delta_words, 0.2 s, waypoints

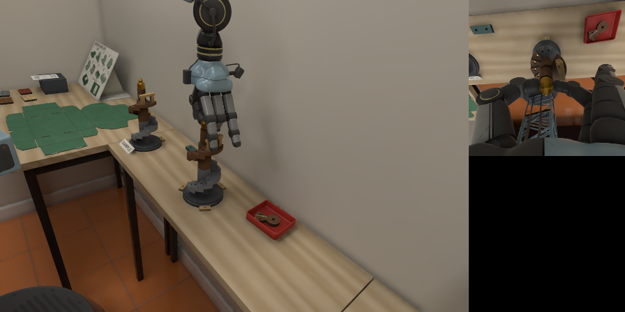R -47 320 699, 0 100 0, 53 0 -85, 20, tips 0 -24 158, 30 103 173, 0 20 160, -30 95 176. Camera 550, 4 50 86, 100 -9 0

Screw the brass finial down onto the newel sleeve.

R left 2 near 1 cw 23 close 15t500505497i500505497m500489495r500500500
